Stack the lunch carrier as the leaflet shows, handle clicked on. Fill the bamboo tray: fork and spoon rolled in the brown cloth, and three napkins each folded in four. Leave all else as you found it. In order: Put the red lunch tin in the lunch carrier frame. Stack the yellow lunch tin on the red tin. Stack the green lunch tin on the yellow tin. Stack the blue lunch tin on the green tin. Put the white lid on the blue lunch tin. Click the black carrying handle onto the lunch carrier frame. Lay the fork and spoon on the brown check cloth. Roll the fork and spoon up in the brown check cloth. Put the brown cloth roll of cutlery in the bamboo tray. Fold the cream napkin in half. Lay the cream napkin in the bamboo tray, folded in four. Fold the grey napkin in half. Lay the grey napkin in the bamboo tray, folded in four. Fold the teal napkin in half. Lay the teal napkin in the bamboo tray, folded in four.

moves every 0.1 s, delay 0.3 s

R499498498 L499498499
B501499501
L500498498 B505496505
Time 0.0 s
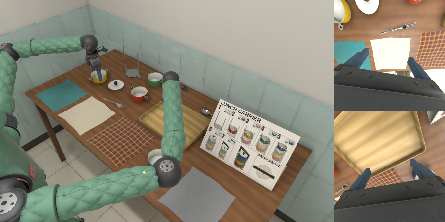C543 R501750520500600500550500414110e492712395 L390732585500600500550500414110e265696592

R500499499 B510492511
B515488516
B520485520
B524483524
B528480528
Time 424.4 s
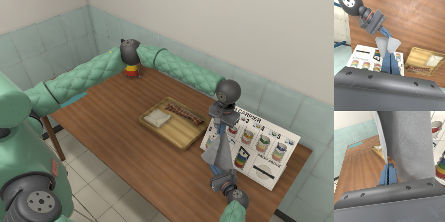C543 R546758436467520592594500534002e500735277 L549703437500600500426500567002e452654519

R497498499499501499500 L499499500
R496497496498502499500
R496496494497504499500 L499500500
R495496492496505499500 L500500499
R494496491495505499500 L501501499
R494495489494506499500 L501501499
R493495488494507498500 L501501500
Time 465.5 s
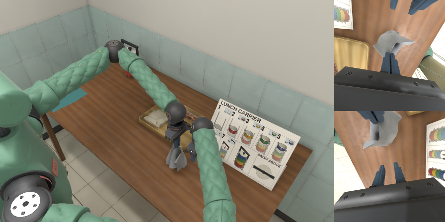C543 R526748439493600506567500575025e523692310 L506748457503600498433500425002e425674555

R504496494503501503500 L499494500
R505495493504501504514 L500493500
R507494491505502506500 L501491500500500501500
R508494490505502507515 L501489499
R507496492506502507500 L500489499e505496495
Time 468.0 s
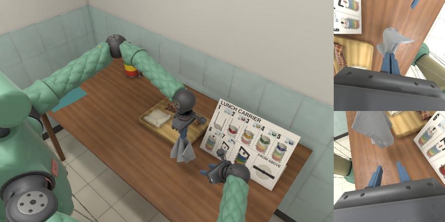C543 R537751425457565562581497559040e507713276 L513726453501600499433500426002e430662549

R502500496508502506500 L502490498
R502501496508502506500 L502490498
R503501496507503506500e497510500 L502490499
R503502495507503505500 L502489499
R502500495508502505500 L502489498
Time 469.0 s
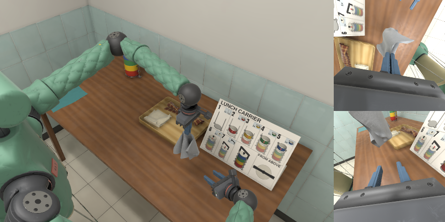C543 R541754420453536581586500551040e499723269 L517717451500600500433500425002e433657545

hold
hold
L498498500
hold
hold
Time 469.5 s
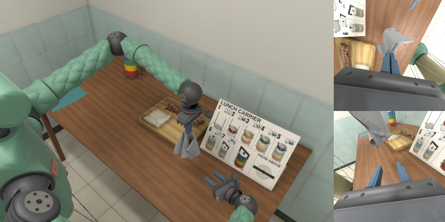C543 R542754420452531582587501550040e499724269 L518715450500600500433500425002e433657545

hold
hold
hold
hold
hold
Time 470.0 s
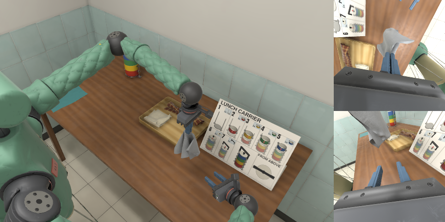C543 R542754420452531582587501550040e499724269 L518715450501600500433500425002e433657545

hold
hold
hold
hold
hold
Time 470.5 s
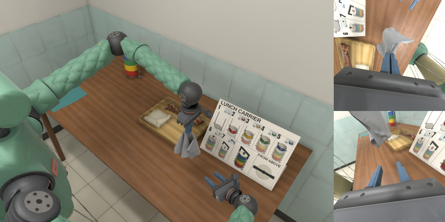C543 R542754420452531582587501550040e499724269 L518715450501600500433500425002e433657545

hold
hold
hold
R498497501502501500500 L498497501500499500500
R496496502503501500500 L498496501500498500500
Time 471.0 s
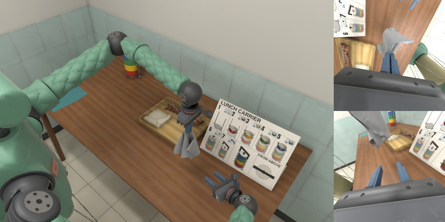C543 R542754420452531582587501550040e499724269 L518715450501600500433500425002e433657545

R495496503503502501500 L499494500500497500500
R494495504504503501497 L499493500500496500500
R492493505506503502500 L498492500500494500500
R492492505507503502500 L498491500500493500500
R491492506507504502500e494519502 L498490501500494500500
R491492506507504502500e492523502 L498490501500494500500
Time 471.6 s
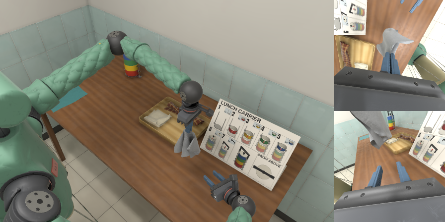C543 R540752421455525586588499547038e497727267 L518713450500600500438500422002e433655544

R491492506507504502500e492522502 L499491500500493500500
R492492505507504502500e493521504 L499490500500493500500
R492493505507504502497e492522504 L498490501500493500500
R491492505507504502500e492523505 L498490501500493500500
R491492506508504502500e491524505 L498491501500493500500
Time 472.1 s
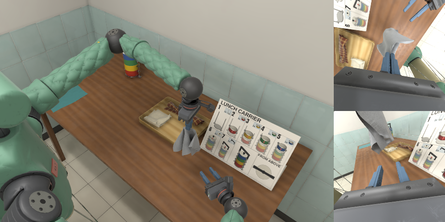C543 R536749424461512591592497540037e492735265 L518709450500600500448500414002e432652544

R491492505508504502500e490525506 L498491500500493500500
R491492506507504502500e490526507 L499490500500493500500
R492492505507504502500e490526507 L499490500500494500500
R491492505507504502500e489527508 L499490501500494500500e502496496
R491492505507504502496e488527509 L499490501499493500500
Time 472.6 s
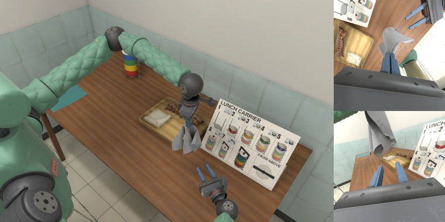C543 R532745427467498594594495533034e486746265 L518704450500600500460500408002e432649543

R491492505507504502500e487529511 L498490500499493499500
R491492505507503502500e486530512 L498491500500493499500
R491492505508503502500e486530513 L498490501500493500500
R492493505508504502500e485530513 L499490501500494500500
R492493505507504502500e483531515 L499490500500494500500
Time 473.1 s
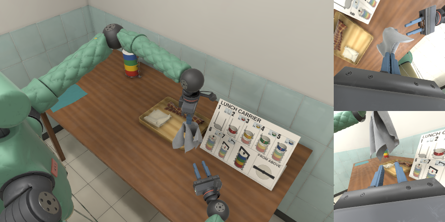C543 R528742429475484595597495525030e478760268 L518700450500600500472500404002e430645543

R491492505507504502497e482531516 L498490500500493500500
R491492504507504502500e482531517 L498491500500493500500
R492492504507504502500e481531519 L498491501500493500500
R492492505508504502500e480532521 L499490501500493500500
R491492505508504502500e479531522 L499490501500493500500
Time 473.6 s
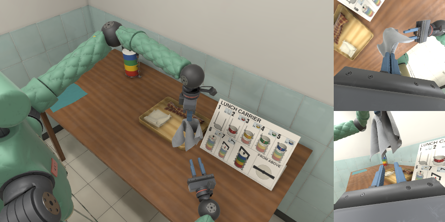C543 R524738432482471594598496517027e468775274 L518695450500600500485500401002e430642542

R491493504507504502500e479530523 L498491500500493500500
R492492504507504502497e479529524 L498490500500494500500
R493493504506503502500e480527524 L498491500500494500500
R494494503505503502500e482523522 L499492501500495500500
R495495502504502501500e485518519 L499494501500497500500
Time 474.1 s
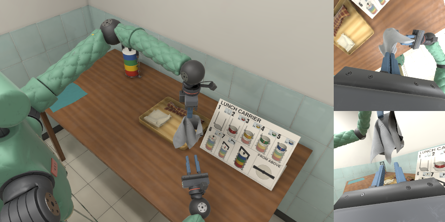C543 R520735434490457590600498510027e456790283 L518691450500600500498500400002e429639541

R496496502503502501500e488514517 L498496500500497500500
R497497501e495508511 L498497500
hold
hold
hold
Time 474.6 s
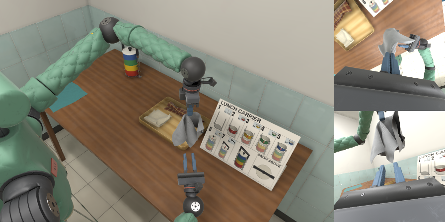C543 R518733435496450587600500505024e448799291 L518688450500600500505500400002e429637540

hold
hold
hold
hold
hold
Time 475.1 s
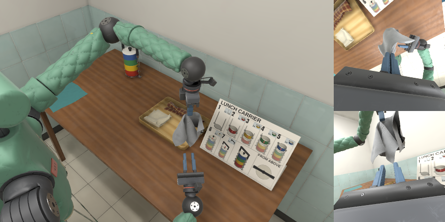C543 R518733435496450587600500505024e448799291 L518688450500600500505500400002e429637540

hold
hold
hold
hold
hold
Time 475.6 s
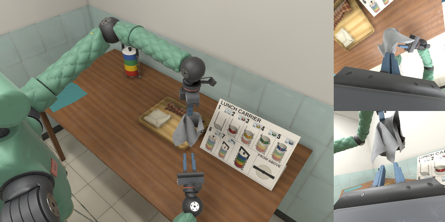C543 R518733435496450587600500505024e448799291 L518688450500600500505500400002e429637540

R499498501500499500500
R499498501500498500500e501504511
R499498501500496500500e500506514
R500499502500495500500e503504514
R500498502501495500500e505503514
R501498502501494500500e506503514
R501498502500493500500e507502515
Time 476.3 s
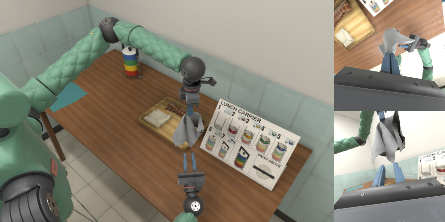C543 R518733435492450586600501509024e448800294 L518688450500600500505500400002e429637540

R501498502500494499500e507502515
R500498502500494500500e507503515
R500498502500493500500e507503516
R501498502500493500500e507502517
R500498502500494500500e506502517
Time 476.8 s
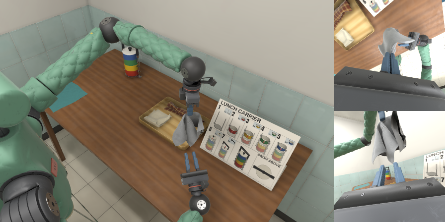C543 R519733436483450585598500519024e450801299 L518688450500600500505500400002e429637540

R500498502500494500500e506503518
R501497502500493500500e507502518
R501497502500493500500
R501498502500494500500e507501517
R500498502500494500500
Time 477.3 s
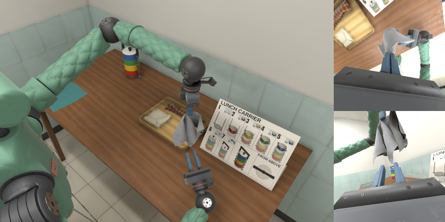C543 R520732437472449582594501533024e453803308 L518688450500600500505500400002e429637540

R500498502500493499500
R500498502500493499500
R501498502501493500500
R501498501501494500500
R501498501500494500500e507500517
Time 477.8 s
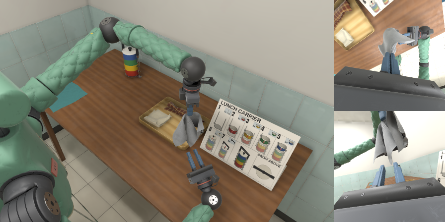C543 R521732438462449577589500545024e457802313 L518688450500600500505500400002e429637540

R501499502500494500500e504502520
R501501504500495500500e503503519
R502501501500500500500 B500500500
hold
hold
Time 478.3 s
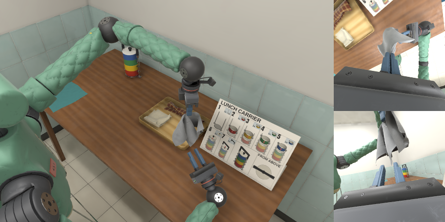C543 R521731437455449573585500552024e459802317 L517688450500600500505500400002e429638540

hold
hold
R500499501500500500500e505496496
Re510491488
Re513488484
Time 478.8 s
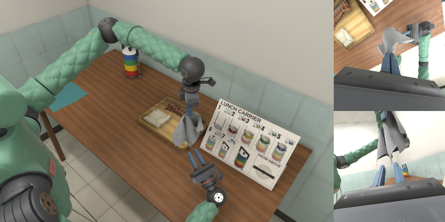C543 R521731437455449573585499552024e459802317 L517688450500600500505500400002e430638540

R497498499e499502505 L496496499
hold
hold
hold
hold
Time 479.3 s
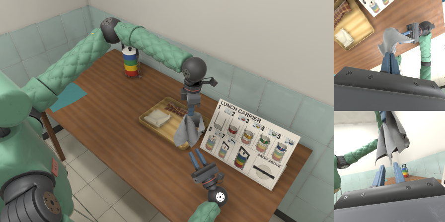C543 R523732437455449573585499552024e462800313 L519688450499600500505500400002e429638540

hold
R499498500e507494497
Re515486486
Re520481479
Re520480479
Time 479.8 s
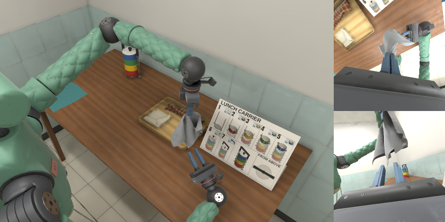C543 R522732438455448573585500552024e461800313 L518688450500600500505500400002e429637540

Re520479481
Re520478483
Re520477484
Re518479487
hold
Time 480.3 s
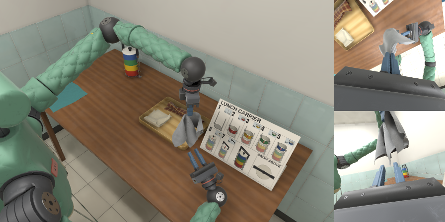C543 R522731437455448573585499552024e469791303 L518688450500600500505500400002e429637540

hold
hold
hold
hold
hold
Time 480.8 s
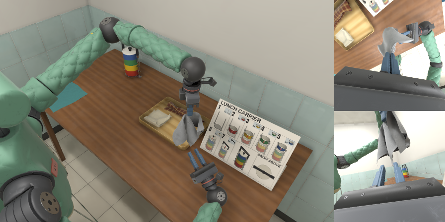C543 R522731437455448573585499552024e475783296 L518688450500600500505500400002e429637540

hold
hold
hold
hold
hold
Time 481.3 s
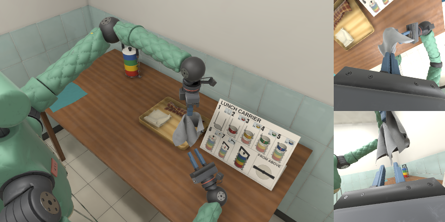C543 R522731437455448573585499552024e475783296 L518688450500600500505500400002e429637540

hold
hold
R498498502
R497497503e499506510
R496495504e497509514
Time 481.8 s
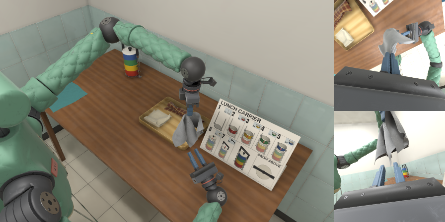C543 R522731437455448573585499552024e475783296 L518688450500600500505500400002e429637540

R495495505e497509514
R495493507e497509515
R495493508e498509516
R495493508e498508516
R494492507e497508516
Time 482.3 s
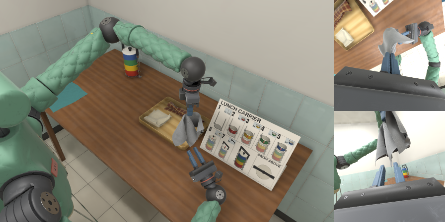C543 R521730439455449573585499552024e473786299 L518688450500600500505500400002e429637540

R494493507e497508516
R495495506e497508515
R496495504e497508515
R497496503e497507513
Re498504510
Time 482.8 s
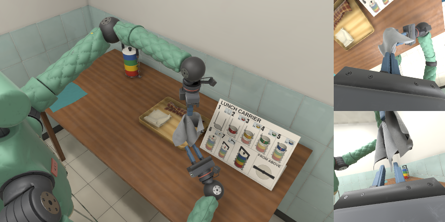C543 R518727443455448573585499552024e471791305 L518688450500600500505500400002e429637540

R498498501
hold
hold
hold
R499498500500500500496
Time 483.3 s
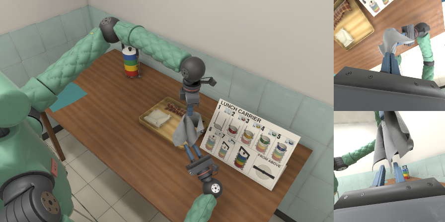C543 R518726444455448573585499552024e469793309 L518688450500600500505500400002e429637540

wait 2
R498499501500500500496
hold
R499499500500500500496
R499498500
R499498500500500499497
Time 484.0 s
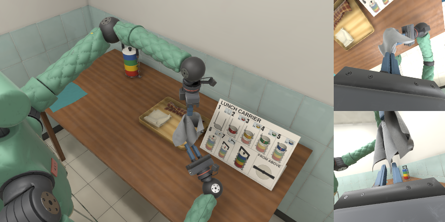C543 R518726444455448573585500552016e469793309 L518688450500600500505500400002e429637540

hold
R498499501500500500497
R498499501
R498498500500500500497
R499498500
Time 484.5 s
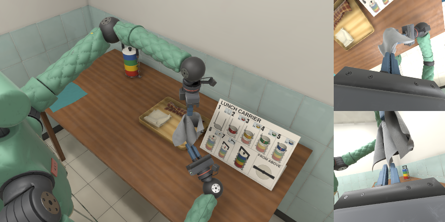C543 R518726444455448573585499552002e469793309 L518688450500600500505500400002e429637540

hold
R499499501500500500506
hold
R498498500
R498498500
hold
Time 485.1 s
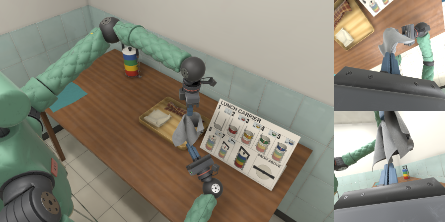C543 R518726444455448573585499552002e469794310 L518688450500600500505500400002e429637540

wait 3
R499497500498501499500
R499496500497501498500e502500503 L498498501499501499500
R499496499496501498500e501501504 L498498502498503499500
R499495499495501498500e502499502 L498498503498504499500
R499493499494502497500e504497501 L498498503498504499500
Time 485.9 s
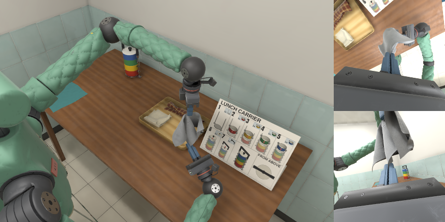C543 R518726444455449573585500552002e469793309 L518688450500600500505500400002e429637540

R499493499493503496500e504497500 L498499502498504499500
R500493498492503496500e509492495 L498499502498504498500
R500492498491503496500 L498498503497505498500
R499492498491502496500 L497498504497505498500
R500493498492502496500 L497498504498504499500
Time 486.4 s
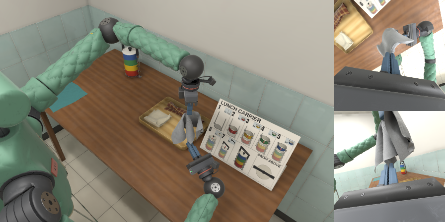C543 R518724443455459580587500549002e470792308 L517688451501600496498496400002e427639542

R500493497492503496500 L498498503498504499500
R500493497492503495500 L498498502497505498500
R500492498492503495500 L497498503497505498500
R500492498492503496500 L497498504497505499500
R500493497491503496500 L498499503498505499500
